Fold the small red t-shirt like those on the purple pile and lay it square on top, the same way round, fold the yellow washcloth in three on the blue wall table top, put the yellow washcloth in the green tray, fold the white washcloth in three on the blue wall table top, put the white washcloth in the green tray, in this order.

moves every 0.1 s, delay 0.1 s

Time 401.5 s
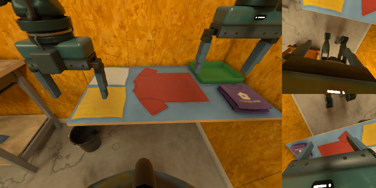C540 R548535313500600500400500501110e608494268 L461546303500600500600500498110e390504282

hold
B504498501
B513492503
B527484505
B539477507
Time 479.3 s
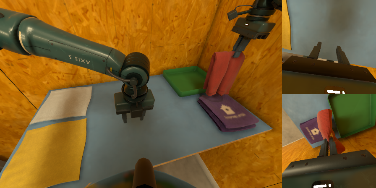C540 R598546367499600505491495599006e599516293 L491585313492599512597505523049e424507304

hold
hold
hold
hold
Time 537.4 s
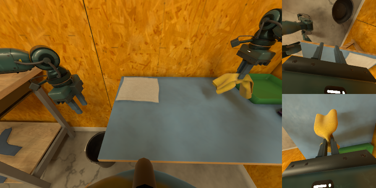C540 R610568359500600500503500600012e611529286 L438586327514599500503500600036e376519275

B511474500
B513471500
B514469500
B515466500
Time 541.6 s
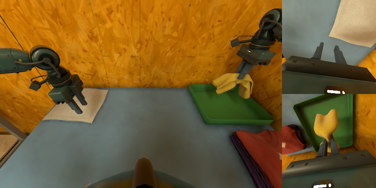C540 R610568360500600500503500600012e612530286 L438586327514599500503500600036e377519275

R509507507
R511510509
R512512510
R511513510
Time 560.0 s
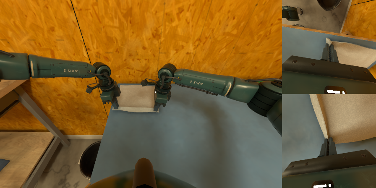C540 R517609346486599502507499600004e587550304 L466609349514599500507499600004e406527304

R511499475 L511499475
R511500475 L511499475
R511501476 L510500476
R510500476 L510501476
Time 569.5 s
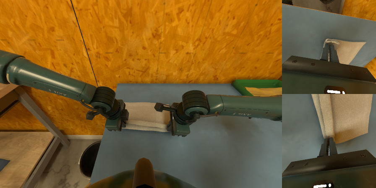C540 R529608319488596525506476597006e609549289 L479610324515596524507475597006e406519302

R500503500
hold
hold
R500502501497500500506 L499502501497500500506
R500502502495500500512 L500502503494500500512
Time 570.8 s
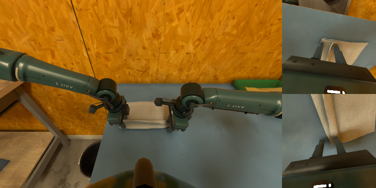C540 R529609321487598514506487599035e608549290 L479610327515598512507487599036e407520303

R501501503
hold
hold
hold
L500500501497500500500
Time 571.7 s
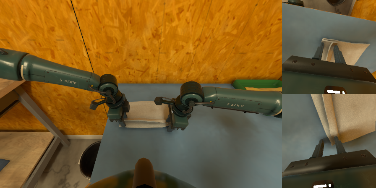C540 R529609322487598514506487599035e608549291 L479609328514599503507496600033e408522304

L501500504497500500493
L500500505
L500501505499500500494
L500500505
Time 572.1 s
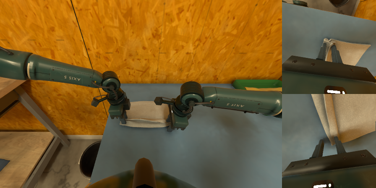C540 R529609322487598514506487599035e608549291 L479609329514599498507502600019e408523304

L500501505500500500507
L500500507501500500500
L501500510502500500512
L501499513503500500500e504497501
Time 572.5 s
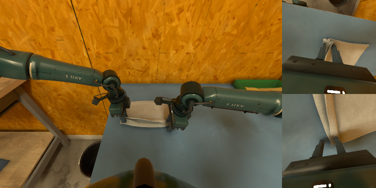C540 R529609322487598514506487599035e608549291 L479609331514599497507502600021e409523305

Re499497501 L501499513503500500509e504496501
L501499513503500500500
L501499512502500500500
hold
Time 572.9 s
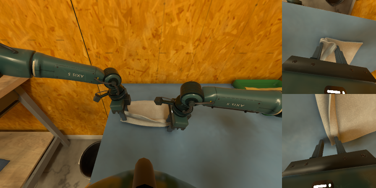C540 R529609322487598514506487599035e608548291 L480608336514599501507498600038e410523305

L500500503
hold
hold
L500501501496500500503
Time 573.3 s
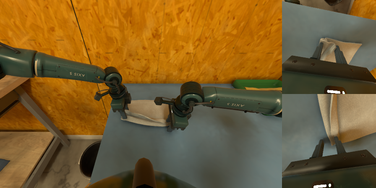C540 R529609322487598514506487599035e608548291 L480608338514599502507497600038e411523306

L500502501491500500506
L501503502488500500500
L501503501488500501503
L500502500491500501500
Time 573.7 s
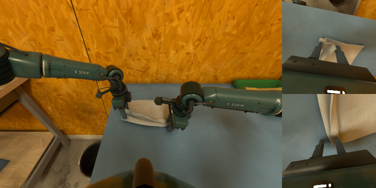C540 R529609322487598514506487599035e608548291 L480609339514599490507509599047e413526307

L500502500494500500506
L500502499498500500500
L500502497502500500506
L499502496503500500500
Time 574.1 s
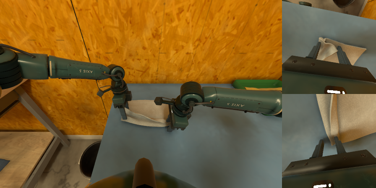C540 R529609322487598514506487599035e608548291 L480610338513598483507516598058e415529308

L499502496503500500506
L500502496503500500500
L500502497502500500505
L499502497501500500500
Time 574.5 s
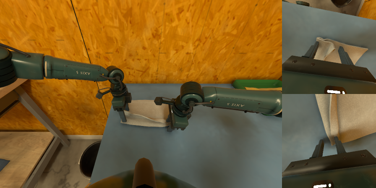C540 R529609322487598514506487599035e608548291 L480610337513598488507511599069e413527307

L499502497501500500500
hold
hold
hold
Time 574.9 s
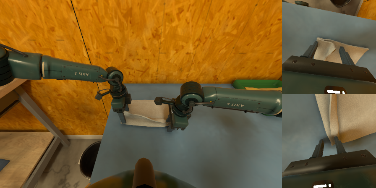C540 R529609322487598514506487599035e608548291 L480610336513599490507510599070e412526307

R500499501499500500500 L500501499500500500503
R500496501499500500504 L500501498500500500505
R500492503 L500502498501500500500
R501490505499500500506 L500502499
R501490508498500500500
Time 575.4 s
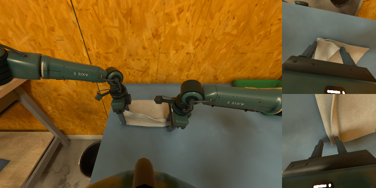C540 R529607323487598513506488599039e607548291 L480610335513599491507508599075e412526307

R500491509497500500508 L500501499500500500500
R500492510497500500500
R500495509497500500500
R500497506
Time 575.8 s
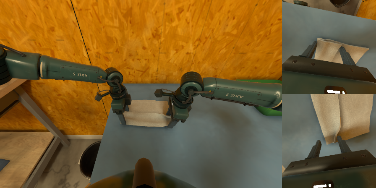C540 R529603326487599509506491599054e606546292 L480610335513599492507507599075e412526306

hold
hold
hold
hold
R501501505499500500497 L500496499500500500496
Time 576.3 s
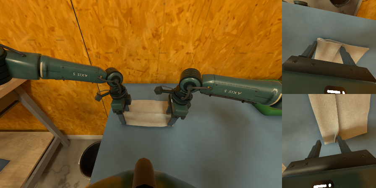C540 R529602328487599508506493600054e606546293 L480610335513599492507508599075e412526306

R501502511498500500500 L500490500501500500490
R500502519498501500494 L500484506502500500490
R500501525499500500489 L501482513502500500490
R499500532 L501484522502499499488
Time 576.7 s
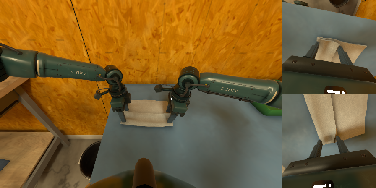C540 R529603332487599506507495600045e604546294 L480607336513599493507506600062e411524306

R499499537499499500495 L502488530502499499483
R498498539498499500500 L501494538502499500500e516503507
R498497538498499501495 L502498541502500500489e520504508
R499497534498500501500 L502500535503499500500e518507508
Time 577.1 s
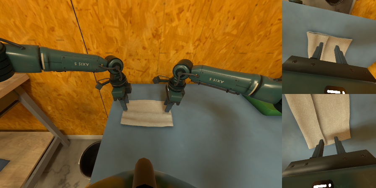C540 R529603346487599504506497600035e597546299 L480602348514599496506503600038e415524307

R501498530498500500497 L501502527503499500497e513508506
R501499521 L501503518
R501500514 L501503510
L501502504
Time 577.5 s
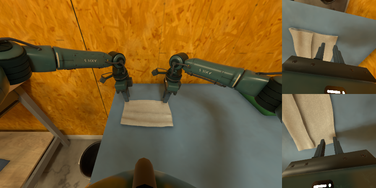C540 R529602358486599500505501600027e589546304 L481602359514599499505501600027e421527310

hold
hold
hold
R500506500 L500505500
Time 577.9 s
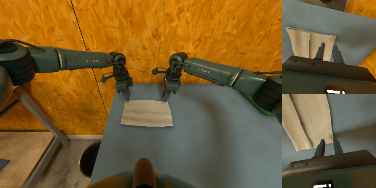C540 R529602360486599501505500600027e588546304 L481603360514599499505500600027e422527310

R500511500 L500510500
R500515499 L500515500
R500515499 L500515500
R500514499 L499514500
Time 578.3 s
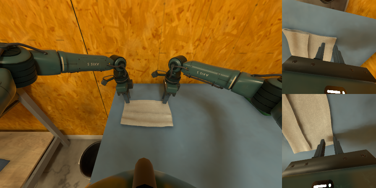C540 R529606360486599501505500600027e588548304 L481607360514599499505500600027e422529310

R500511500 L500511501
R500508500 L500507500
R500505500 L500504500
hold
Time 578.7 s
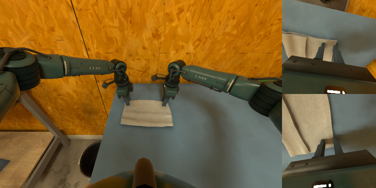C540 R529610360486599501505500600026e587550304 L481611360514599499505500600027e422532311

L500502500
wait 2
R500502499500500500494 L500502499500500500493
R500502497500500500490 L500502497500500500490
R500503496 L500502496500500500490
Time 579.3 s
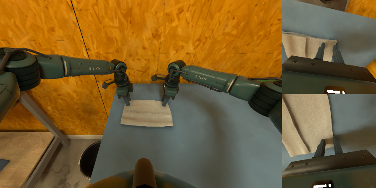C540 R529610360486599501505500600021e587550304 L481611360514599499505500600023e422532311

R500503496499500500492 L499502496500500500491
R500502496499500500492 L499502496500500500493
R500503496 L499502497
R500503497500500500495 L500502497
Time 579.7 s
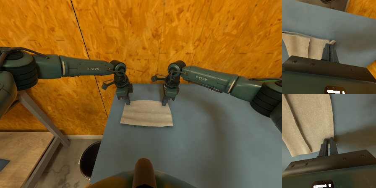C540 R529610358486599501505500600008e588550303 L481611359514599500505500600003e421531311

hold
hold
R501503499
hold
hold
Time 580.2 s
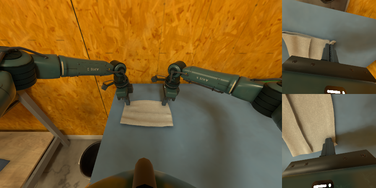C540 R529610357486599501505499600000e589550303 L481611358514599500505499600003e421531311

R500498500
R500494500499500500516
R499492500
R500493501500500500529
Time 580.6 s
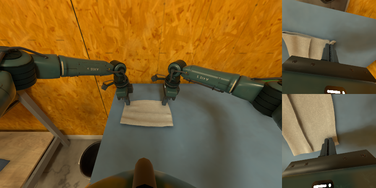C540 R529609357486599501505500600007e589549303 L481611358514599500505500600003e421531310

R500496500
hold
R500500500
hold
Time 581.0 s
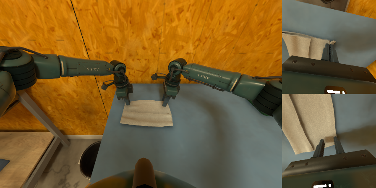C540 R529607357486599501505500600031e589549303 L481611358514599500505500600003e421531310

R500503501
R500505500
R500507500
R500507500
R500506500
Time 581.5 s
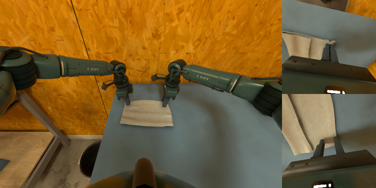C540 R529609357486599501505500600031e589549303 L481611358514599500505500600003e421531310

R500505500
hold
hold
R500503499500500500493
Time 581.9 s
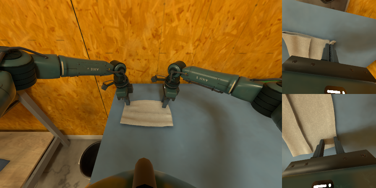C540 R529610358486599501505500600031e589550303 L481611358514599500505500600003e421531311

R500503497500500500490
R500503496500500500493
R500503496499500500490
R500503496
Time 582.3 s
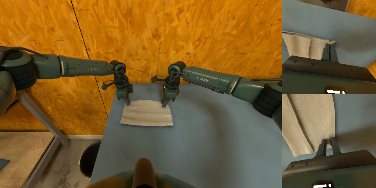C540 R529610357486599502505499600018e590550303 L481611358514599500505500600003e421531311

R500503496499500500494
R500503495500500500494
R500503496
hold
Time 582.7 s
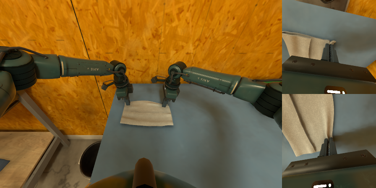C540 R529610355486599501505499600004e590550302 L481611358514599500505500600003e421531311

R500503498499500500500
R500503498499500500490
hold
hold
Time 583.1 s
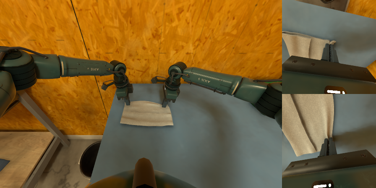C540 R529610355486599501505499600004e591550302 L481611358514599500505500600003e421531311

R500499499 L500498499
R500494498 L500494498
R500490497502500500500 L500490497502500500500
R500488496504500500500 L499488496504500500500
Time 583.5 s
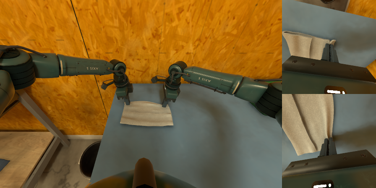C540 R529609354486599501505500600004e591550302 L481610357514599500505500600003e420530310

R500488494507500499500 L499488494507500500500
R499490494508500499500 L499490493508500500500
R499494496 L500494495
R500498499502500500500
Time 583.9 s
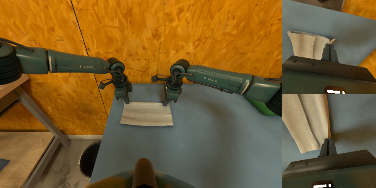C540 R528604352487599510505490599004e595547300 L480605355514599509505490599003e416525308

hold
R500500500
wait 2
L500500500
L500499500501500500500
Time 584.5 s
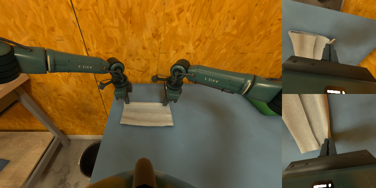C540 R528604352487599511505490599004e595547300 L481605355514599509505490599003e416525308

R500497498503500500500 L500497498503500500500
R500494495506500500500 L499495495505500500500e495488495
R500492493509500500500e512492493 L499493492509500499495
R499493491511499500500 L499492490512500499500
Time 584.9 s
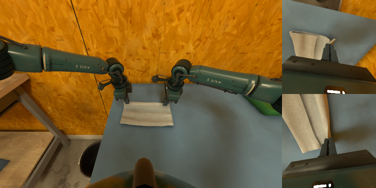C540 R528602350487598516505484599004e597546299 L480603354514598514505485599003e415522307

R500493490513500499500 L499493489513500499500
R500495490514500499500 L499494488513500500500
R499496490514500499500 L499497488513500500500
R499499489513500499500 L499499487513500500500e491498495
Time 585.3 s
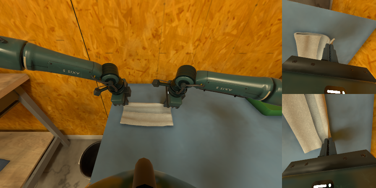C540 R528600347488593534505466594003e602544296 L480601349515593532505466594002e411516303

R500501488513500499500 L499501487513500499500e489508497
R500502488514500499500 L499502487514500499500e489511498
R499503489514500499500 L500503488514500499500
R500505489514500499500 L499505489514500500500
